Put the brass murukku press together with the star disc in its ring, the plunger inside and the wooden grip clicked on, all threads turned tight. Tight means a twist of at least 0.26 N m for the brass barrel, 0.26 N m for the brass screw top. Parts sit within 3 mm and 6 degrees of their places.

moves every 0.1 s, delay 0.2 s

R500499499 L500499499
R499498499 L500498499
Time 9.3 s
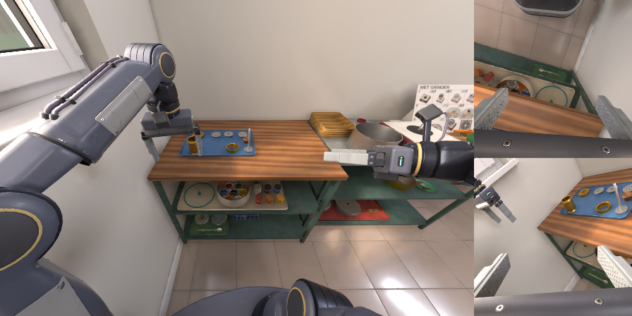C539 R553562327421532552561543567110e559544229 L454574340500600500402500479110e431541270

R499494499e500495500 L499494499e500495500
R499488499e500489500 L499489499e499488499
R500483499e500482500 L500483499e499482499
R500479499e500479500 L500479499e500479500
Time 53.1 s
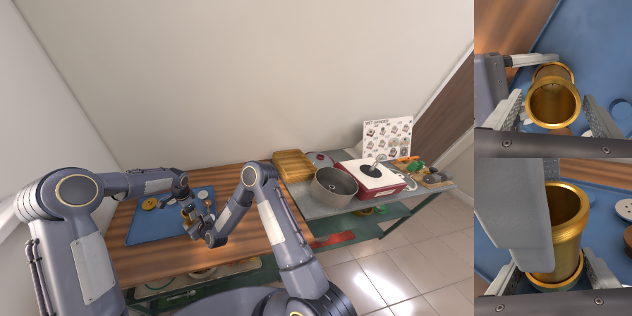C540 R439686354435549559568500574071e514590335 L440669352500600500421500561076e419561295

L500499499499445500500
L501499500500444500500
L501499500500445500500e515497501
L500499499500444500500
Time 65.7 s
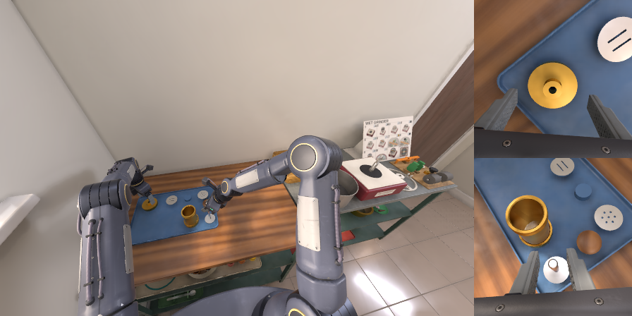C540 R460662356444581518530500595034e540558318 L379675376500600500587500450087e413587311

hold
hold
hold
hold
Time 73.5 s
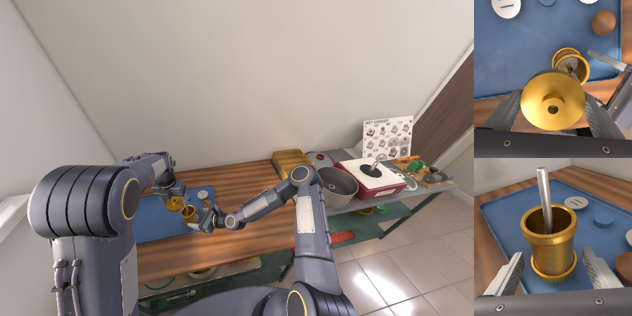C540 R443677351415541532535500594072e553605343 L432647348500600500600500497075e448547283

R490504503
R495502501
hold
hold
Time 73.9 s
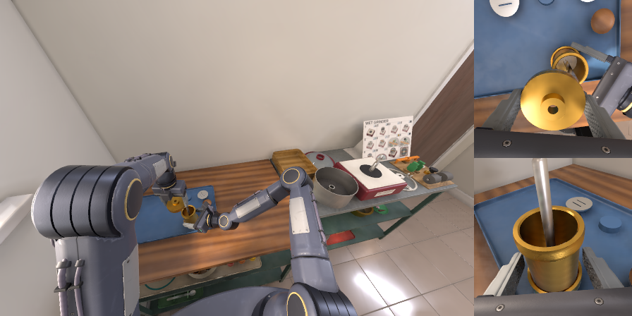C540 R438680353415542532535500594072e549607344 L432647348500600500600500496075e448548283

R500499499500500500474
hold
hold
R500500499
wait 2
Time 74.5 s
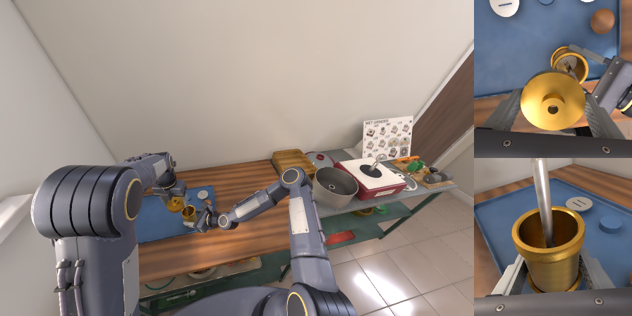C540 R438680353415542532535500594060e549607344 L432647348500600500600500496075e448548283

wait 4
L500499499
hold
hold
L507501503500498501500e510504505
L514502507501497501500e520507508
L517502508501497500500e524509508
L516503507500497500500e523510508
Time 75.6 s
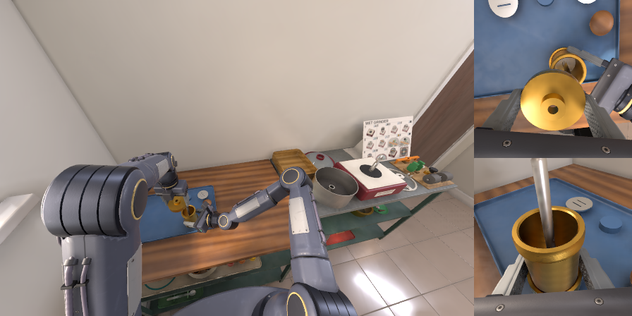C540 R438680353415542532535500594060e549607344 L435648350500600500600500499075e452549284

L510505504e517509508
L505507502e511507507
L501507500e507506505
L500509499e507506505
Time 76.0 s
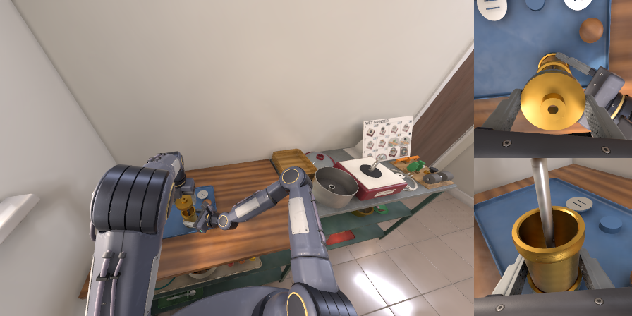C540 R438680353415542532535500594060e549607344 L440650352500600500600500501075e459552287

L499512498e505506507
L499517498
L500521499
L500523499
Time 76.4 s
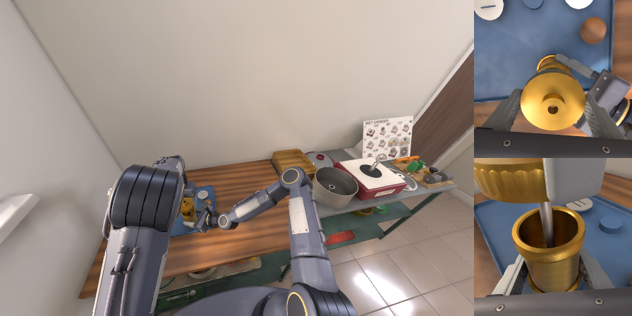C540 R438680353415542532535500594060e549607344 L440656352500600500600500501075e462555290

L500519499
L500512499
L500508499
L500507499
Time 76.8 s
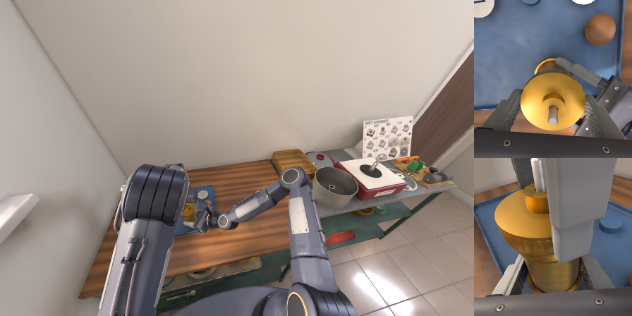C540 R438680353415542532535500594060e549607344 L440664352500600500600500501075e462558293

hold
L500501499
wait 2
L500501499500523500500
L500501499500546500500
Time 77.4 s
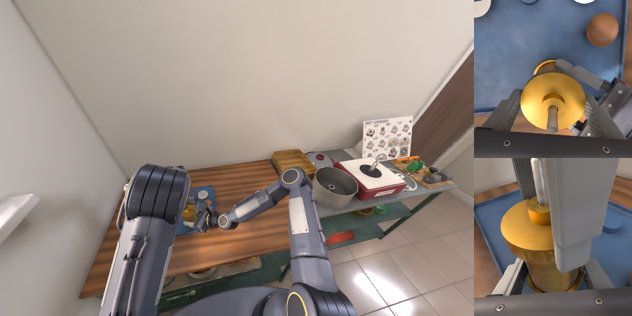C540 R438680353415542532535500594060e549607344 L440666353500600500600500501075e462559295

L500501499500556500500
L500501499500557500500
L500501499500558500500
L500501499500557499500
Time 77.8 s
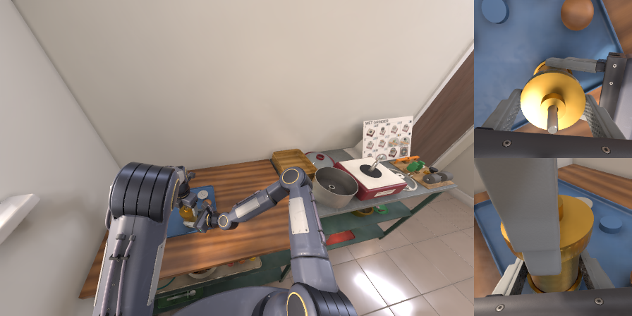C540 R438680353415542532535500594060e549608344 L440666353500600500574500433075e453556294

L500501499500558499500
L500501499500558500500
L500501499500558500500
L500501499500557500500
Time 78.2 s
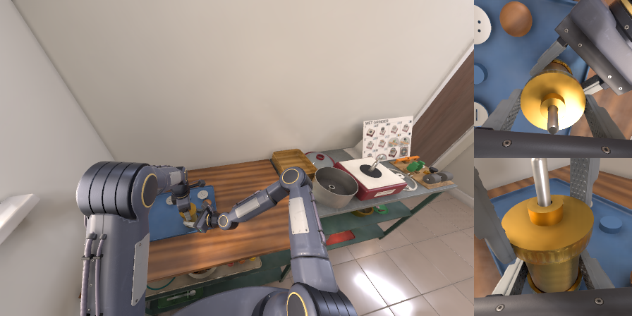C540 R438680353415542532535500594060e549608344 L440666353500600500500500400075e443555294

L500501499500557500500
L500501499500557500500
L500501499500557500500
L500501499500558500500
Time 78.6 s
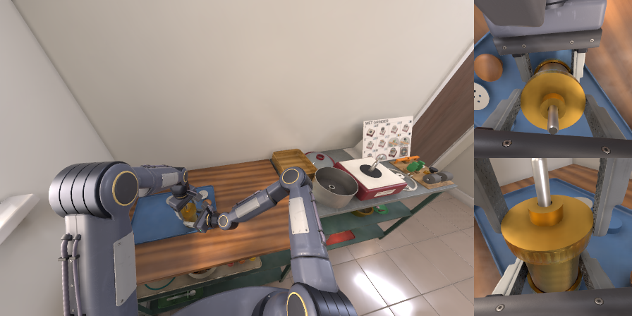C540 R438680353415542532535500594060e549607344 L440666353500600500434500425075e434555294

L500501498499558500500
L500501498499556500500
L500501499500557500500
L500501499500556500500
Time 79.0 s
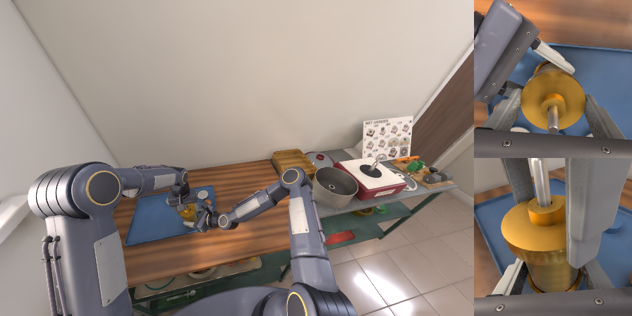C540 R438680353415542532535500594060e549608344 L440666352500600500400500500075e426557294

L500501499500557500500
L500501499500558500500
L500501499500557500500
L500501499500558500500
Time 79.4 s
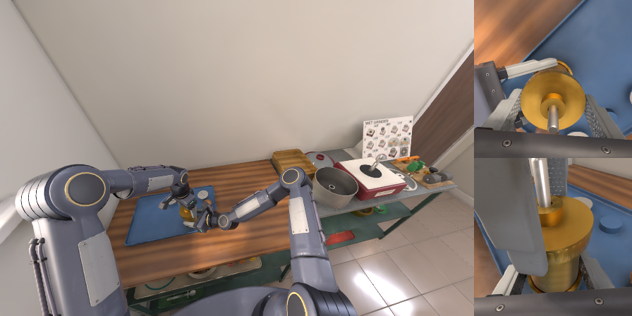C540 R438680353415542532535500594060e549608344 L440666352500600500432500574075e419560294

L500501499500558500500
L500501499500557500500
L500501499500557500500
L500501499500557500500
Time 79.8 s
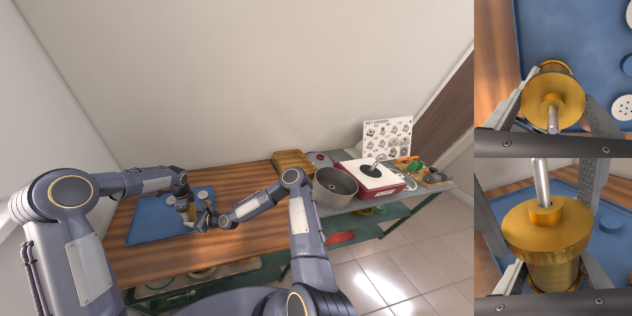C540 R438680353415542532535500594060e549608344 L440666352500600500510500599075e412563294

L500501499500558500500
L500501499500558500500
L500501499500556500500
L500501499500554500500
